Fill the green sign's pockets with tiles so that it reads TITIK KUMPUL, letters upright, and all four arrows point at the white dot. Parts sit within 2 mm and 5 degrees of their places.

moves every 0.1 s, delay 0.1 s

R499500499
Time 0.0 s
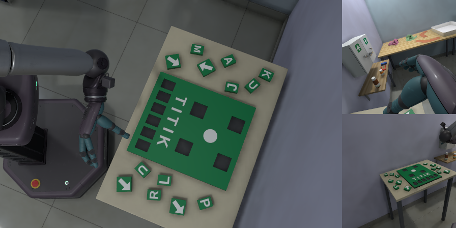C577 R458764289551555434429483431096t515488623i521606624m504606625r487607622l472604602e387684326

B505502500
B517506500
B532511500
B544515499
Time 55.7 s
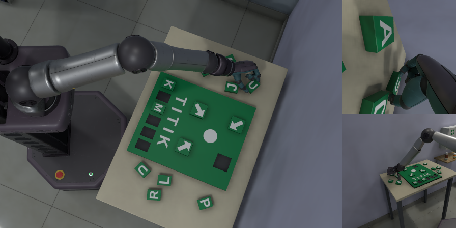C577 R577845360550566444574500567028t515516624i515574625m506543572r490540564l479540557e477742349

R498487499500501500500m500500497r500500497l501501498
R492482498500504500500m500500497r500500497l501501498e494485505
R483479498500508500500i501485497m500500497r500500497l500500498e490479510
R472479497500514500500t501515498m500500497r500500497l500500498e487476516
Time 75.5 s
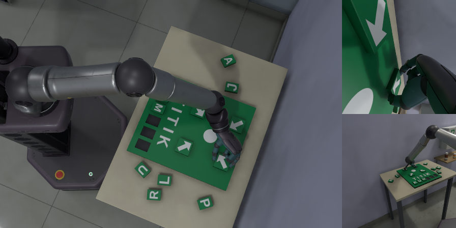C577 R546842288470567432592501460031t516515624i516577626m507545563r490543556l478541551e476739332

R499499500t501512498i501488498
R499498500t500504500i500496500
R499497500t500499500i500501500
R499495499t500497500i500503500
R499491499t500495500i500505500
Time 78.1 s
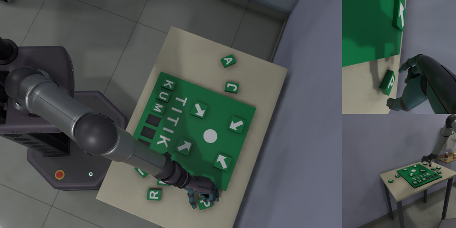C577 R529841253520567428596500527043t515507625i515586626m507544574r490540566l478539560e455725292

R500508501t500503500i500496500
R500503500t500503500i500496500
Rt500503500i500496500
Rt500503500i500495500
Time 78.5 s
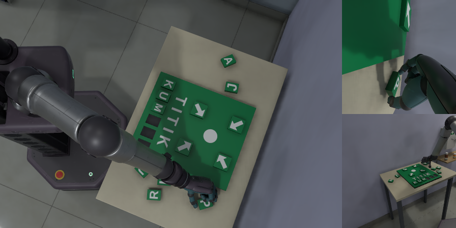C577 R529845253520567428596500527036t515512625i515581626m507544574r490540566l478539560e457728291

Rt500504500i500495500
Rt500504500i500494500
Rt500499500i500497500
Rt501505499i501494499
R499498500t501511499i501490498m500500497r500500497l501501498
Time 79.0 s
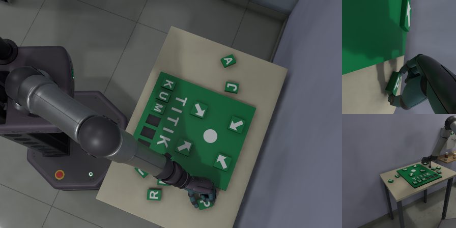C577 R529845253520567428596500527030t515514625i515575626m507544574r490540566l478539560e457728291

R499494500t501516498i501486497
R498487502m500500497r500500497l501501497
R495481507500502500500t501516497i502485497m500500497r500500497
R491478515500505500500m500500497r500500497l500500498
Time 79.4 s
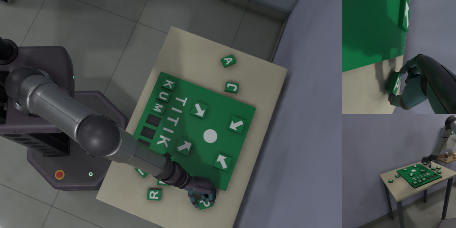C577 R529843253520567428596500527028t515516624i515574625m507544571r490540563l479540557e456726292

R485480527500509500500m500500497r500500497l500500498
R479482537500511500500e504476539
R473485547500513500500m500500497r500501497l500501498e504477544
R468487552500514500500e503479546
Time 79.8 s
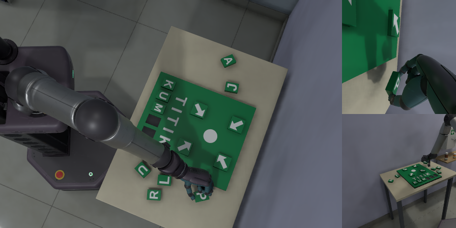C577 R525836261514567427598499519028t515516624i515574625m507544567r490540560l479540555e457719301

R465491556499514500500m500500497l500501498e504483547
R465494557499514500500r499501498l500501498e504487545
R465497558499514500500e504492542
R465499557500514501500m500501499r500501499
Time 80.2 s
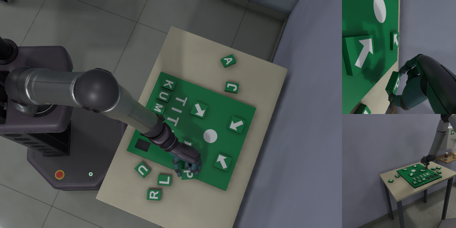C577 R513833280503567426600499503028t515516624i515574625m507544564r490541557l478541552e458712317

R465501557500514501500
R465502557500514501500m500501499r500502499
R465503557500514500500
R466504557500513500500
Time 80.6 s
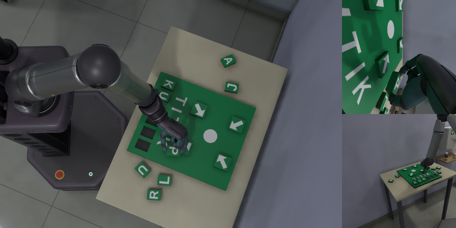C577 R501833300490567426599499486029t515516624i515574625m507545563r490542556l478542551e459711330

R468505553500513500500
R471506548500513500500e509512525
R477509538500513500500
R482513529500511501500
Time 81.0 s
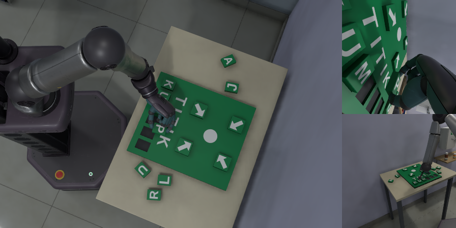C577 R490834320479567429596499471029t515516624i515574625m507545563r490543556l478542551e461713342

R489514517
R494513508
R498508502
hold
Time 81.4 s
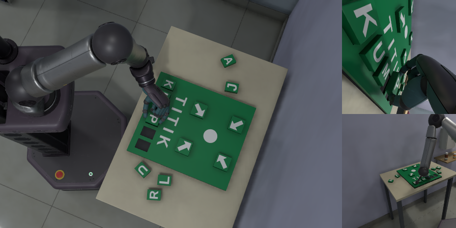C577 R485839328472567431592499461029t515516624i515574625m507545563r490543556l478542551e465718346

hold
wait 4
R500500498
hold
hold
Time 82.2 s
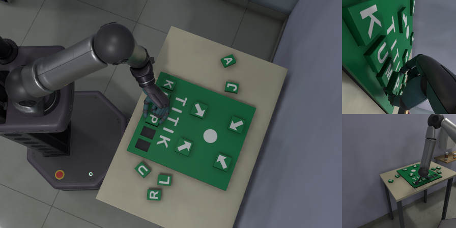C577 R485840328472567431592500462029t515516624i515574625m507545563r490543556l478542551e466719346

hold
R499500499500501500500
R498502499
R498503499
R499504499
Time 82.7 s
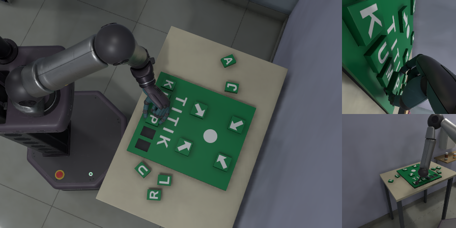C577 R485841328471567431592500461029t515516624i515574625m507545563r490543556l478542551e466720346

R499503499
R499503498
R499503499
R499503499
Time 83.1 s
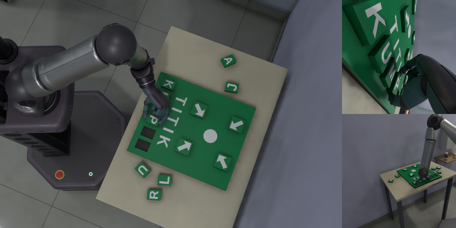C577 R485842327471567431592500461029t515516624i515574625m507545563r490543556l478542551e467721347

hold
hold
hold
Rt500511499i501488498
R499498499t500504500i500496500
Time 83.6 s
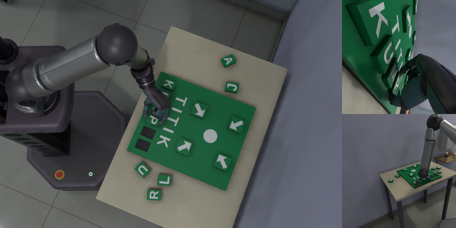C577 R485843327471567431592500461029t515516624i515574625m507545563r490543556l478542551e467722347

Rt500499500i500501500
R499496499t500497500i500503500
R499492500t500495500i500505500
R499486498t500489500i500512500m500499505r500498504l501498502
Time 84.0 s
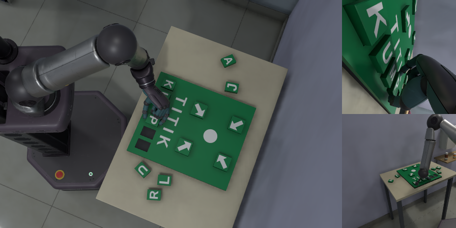C577 R485842327471567431592500461033t515513624i515577626m507545563r490543556l478542551e467721347

R498482492501502499500t500494500i500510500m500498507l500499503
R497481483501505499500m500498508r500498507l500498506
R494485470501509499500m500500506r500500504
R492489458501512500500r500500502l500500503
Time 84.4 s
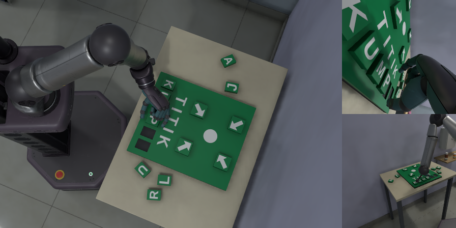C577 R484836324469567433591499458044t515506624i515587626m507543571r490541562l478540556e464716344

R490493447501513500500m500501502r500500502l501500502
R489496441502514499500
R488498437501514499500m500500501r500500502
R488501437501514499500r500500502l500500501
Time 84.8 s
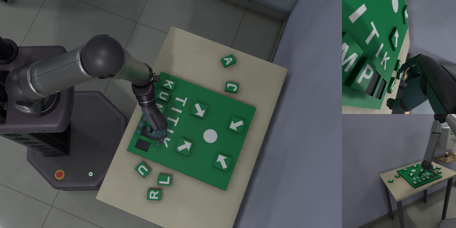C577 R480834306459569440583500444044t515506624i515587626m507544573r490541564l479539559e461712335

R488507441501513499500
R490512449501512499500r500499501
R493516462501510499500
R495517475501508499500
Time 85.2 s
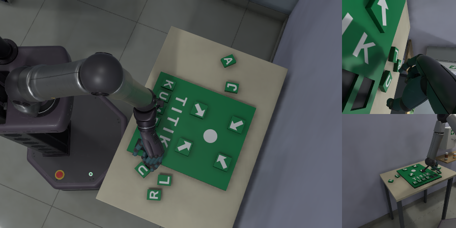C577 R476837287451570448573500431044t515506624i515587626m507544574r490540566l478539560e460712325

R497512487
hold
hold
hold
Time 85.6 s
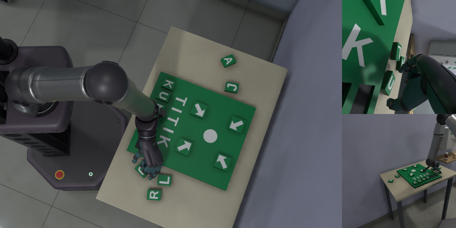C577 R475841282449571451569500427044t515506624i515587626m507544574r490540566l478539560e462716321

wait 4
R499500501
hold
hold
hold
R499505499t500505500i500496500
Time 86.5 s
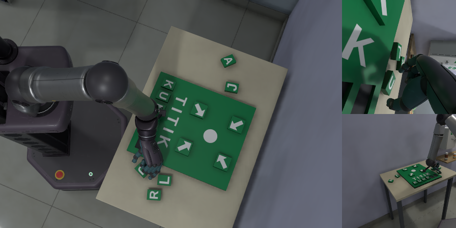C577 R475841283449571451569500427044t515506624i515587626m507544574r490540566l478539560e462716321

R499511499
R499512499i500496500
R500509500t500504500i500496500
R499504500i500496500
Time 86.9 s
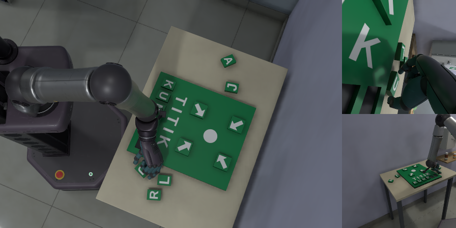C577 R475844282449570451569500427038t515511624i515583626m507544574r490540566l478539560e464719321

Rt500503500i500496500
Rt500503500i500495500
Rt500504500i500495500
Ri500494500
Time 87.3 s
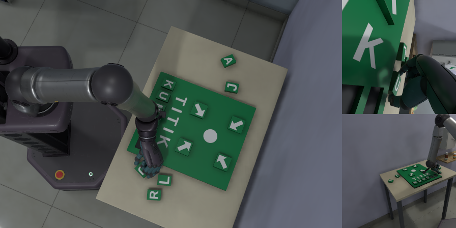C577 R475845282449570451569500427031t515515624i515577626m507544574r490540566l478539560e465720321

Rt501500500i500498500
Rt501506500i501493499m500500499r500500499l500500499
R499498500t501512499i501488498m500500497r500500497l501500497
R499494500t501516498i501486497
R499488502m500500497r500500497l501501497
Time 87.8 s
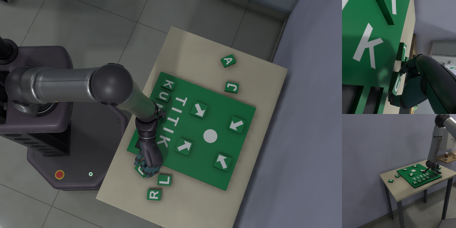C577 R475845282449570451569500427029t515516625i515575626m507544573r490540565l479539558e465720321

R500482510500497500500t501516497i502485497m500500497r500500497
R502479522500492500500m500500497r500500497l500500498
R504479538500486500500m500500497r500500497l500500498e489482518
R505482552500482500500e491485525
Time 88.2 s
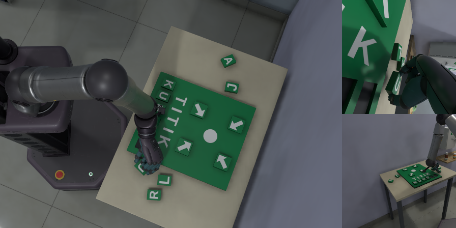C577 R475840285450571449571500430028t515516624i516574625m507544569r490540561l479540555e462715323

R505489562500480500500m500500497r500501497l500501498e496491530
R505495564500480500500e500498533
R505504556500482500500m500500497l500501498e505506529
R503510542500485500500t500516497m500501498r499501499
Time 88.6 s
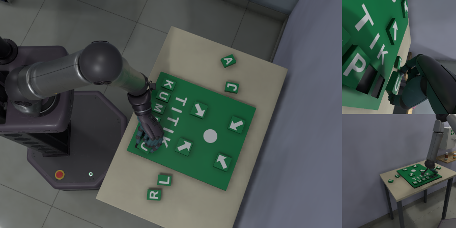C577 R478835305463570439585500448028t515516624i516574625m507544565r490541558l479541553e460711333

R501514525500490500500
R500513512
R500509503m500500499r500502499
hold
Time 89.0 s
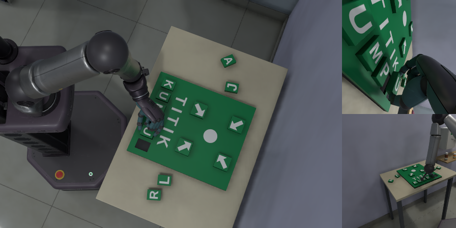C577 R480839316472570434592499461028t514517624i516574625m507545563r490541557l478541551e463715339

hold
hold
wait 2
R499501499
R498502499500501499500
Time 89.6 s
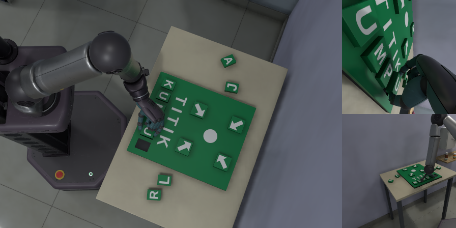C577 R480840316472570434592499461028t514517624i516574625m507545562r490543556l478541551e464716339

R498503499
R499504499
R499504499
R499503498t502516498
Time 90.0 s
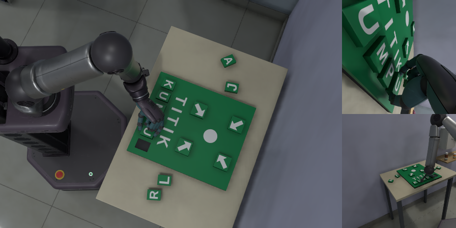C577 R480842316472570435592499460028t514517624i516574625m507545562r490543556l478541551e465717340

R499502499
hold
R499501500
hold
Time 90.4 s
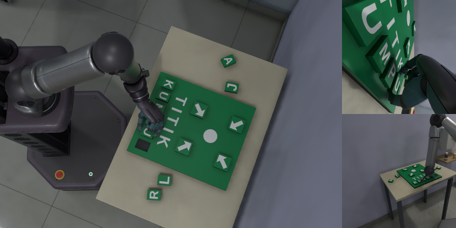C577 R480842316472570435592499460028t515516625i516574625m507545562r490543556l478541551e465718340

hold
Rt501512498i500488498
R499499499t500504500i500496500
R499497499t500499500i500501500
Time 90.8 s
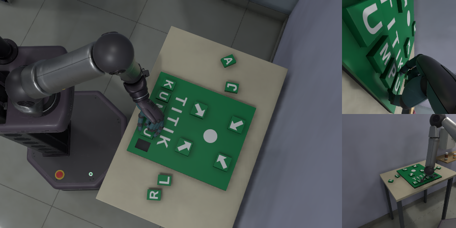C577 R480843316472570435592499460028t515516624i515575626m507545562r490543556l478541551e465718340

R499496499t500497500i501503500
R499491500t500495500i500505500
R500487499t500489500i500512500m500499505r500498503l500499502
R502482493500498500500t501493500i500509500m500499506r500497504l500498505
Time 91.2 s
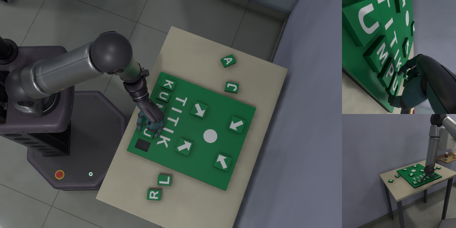C577 R480841316472570435592499460035t514512625i515580626m507545563r490543556l478541551e465717340

R504482484500496500500m500500506r500500505l500499504
R507485472500494500500m500500506r500499504
R511490462500492500500m500500506r500500502l501500502
R515494452500490501500r500500502
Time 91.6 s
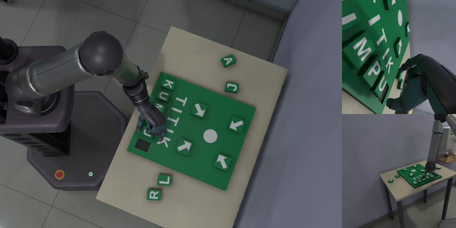C577 R482835310476570433594499465044t516506625i515587626m507544571r490541562l478540556e460711337

R517496445499490501500r500500502l500500502
R518499441499490500500r500499503l500500502e495498466
R518502441499490500500r500500502e497502464
R516507446500490500500r500500502
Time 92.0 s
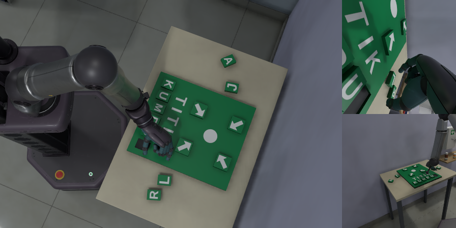C577 R488834291483570430597500476044t516506625i515587626m507544574r490540565l478540558e457709327

R513512454500490500500l501499501
R510516466499492500500
R506517477499494500500
R503512488
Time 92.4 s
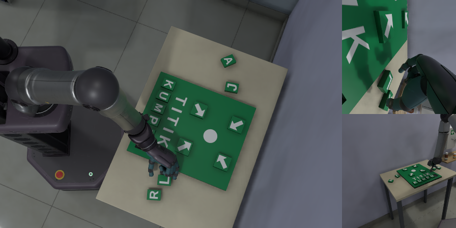C577 R493839276490569428599500487044t516506625i515587626m507544574r490540566l479539560e458712316

hold
R500501499
hold
hold
hold
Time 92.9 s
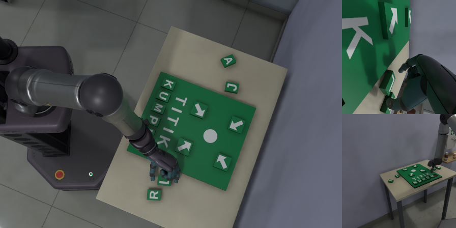C577 R494841273492569428599500489044t516506625i515587626m507544574r490540566l479539560e459716313

R499505501t500504500i500497500
R499511501
R499512500i500496500
R499509500t499503500i499496500
Rt499503500i499496500
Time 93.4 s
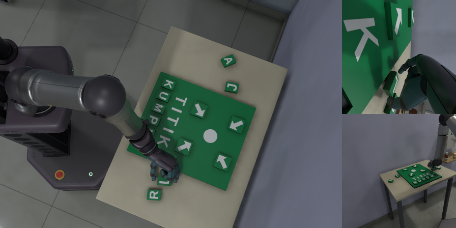C577 R494844274492569428599500488039t516510625i515584626m507544574r490540566l479539560e461718313

Rt500503500i500496500
Rt500503500i500495500
Rt500503500i500494500
Rt500504500i500494500
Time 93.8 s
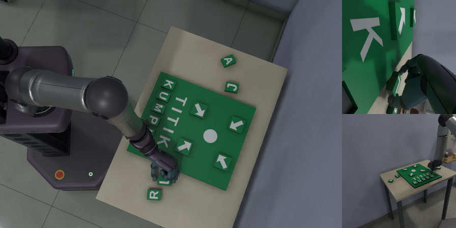C577 R494845274492569428599500488033t515513625i515578626m507544574r490540566l479539560e462719313

Rt500504500i500494500
Rt500502499i500495499
R499498500t501508499i501491498m500500498r500500498l500501498
R499494500t501514498i502486497m500500497r500500497l500500497
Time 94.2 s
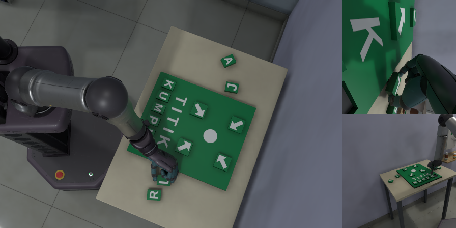C577 R494845274492569428599500488030t515514624i515574626m507544574r490540566l479539560e462719313

R499488500500499500500t501516498i502486497m500500497r500500497l501500497
R498482501500496500500t501517498i502486497m500500497r500500497l501500497
R497479502500491500500t501516498i502485497m500500497r500500497
R494480504500486500500m500500497r500500497l500500498e480481489
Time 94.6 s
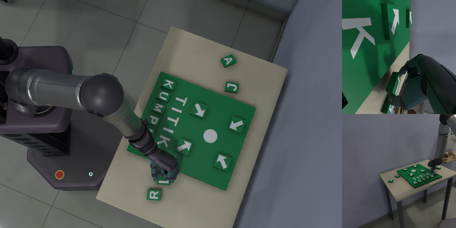C577 R494841274494569428600500491028t515515624i515573625m507544570r490540562l479539556e460716313

R493483505500481500500i501485497m500500497r500500497l500500498e479484483
R492489507501478500500e480489479
R491494507501477500500m500500497r500501497l500501498
R490498508501477500500
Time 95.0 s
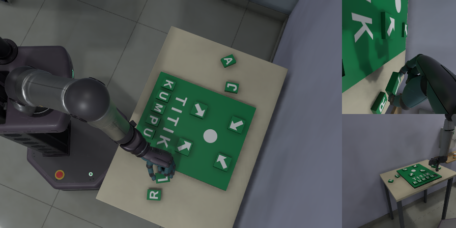C577 R492835276510569428599500514029t515515624i515573625m507544566r491540559l479539553e453710309

R490499508500477499500m500500497
R490499508500477499500m500501498r499501499l500501499
R490498508500477500500
R491498508500477500500
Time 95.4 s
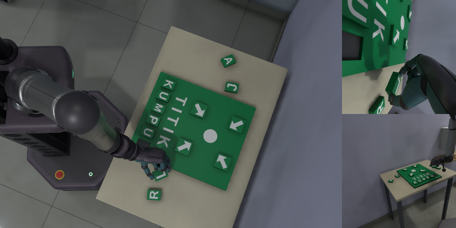C577 R490835279530569434591500541029t515515624i515573625m507545563r490541557l478541552e448709301

R491498508500476500500r500501499l500501499
R491499507501476500500
R491499507501477500500
R491499507501477500500
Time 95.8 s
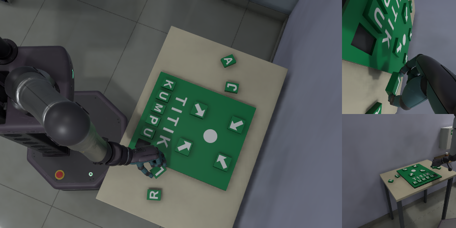C577 R488835282547569445576500565029t515515624i515573625m507545563r490542556l478542551e442709295

R491499507500477500500
R491499507500476500500
R492499507500476500500
R492499507500477500500
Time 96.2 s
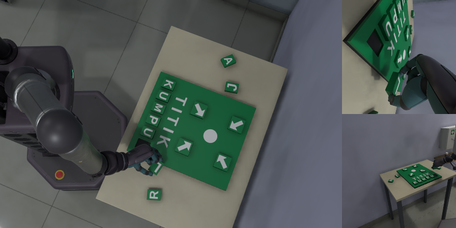C577 R486834285560569460555500583029t515515624i515573625m507545563r490542556l478542551e438709291

R492499507500477500500
R492500507500477500500
R492500507501477500500
R492500507501477500500
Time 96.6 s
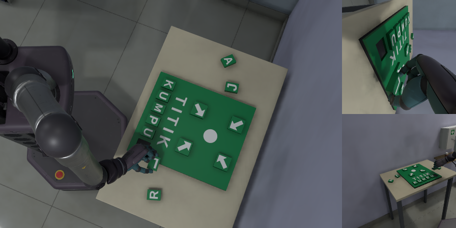C577 R484834288569569478530500595029t515515624i515573625m507545563r490542556l478542551e438710289

R493500506500477500500
R493500506500477500500
R493500507500477500500
R493500507500477500500
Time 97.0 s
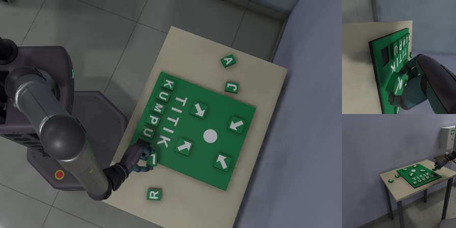C577 R481834291573569499502500600029t515515624i515573625m507545563r490542556l478542551e440712288

R494500507500477500500
R494500506500477500500
R494500507500477500500e508508501
R494500507500477500500e509508501
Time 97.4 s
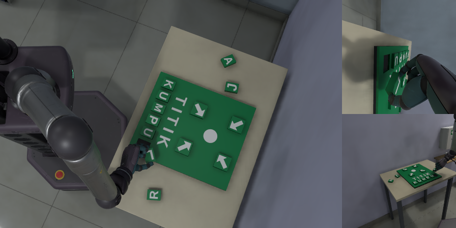C577 R479835294570569519474500597029t515515624i515573625m507545563r490542556l478542551e443715288

R494500507500477500500e510508502
R495500507500477500500e512508504
R495501507500477500500e512508505
R495501507500477500500
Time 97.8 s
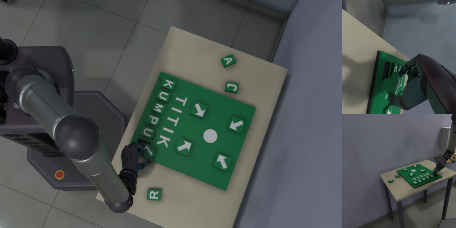C577 R477835297562569538448500586029t515515624i515573625m507545563r490542556l478542551e446717289

R495501507500477500500
R495501508500477500500
R495501508500477500500
R496500507500477500500
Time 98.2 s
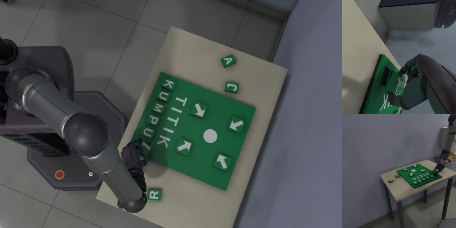C577 R475835300549569554426500568029t515515624i515573625m507545563r490542556l478542551e451720291

R496501506500477500500
R497505505500480500500
R498509505500483500500
R499512503499489500500
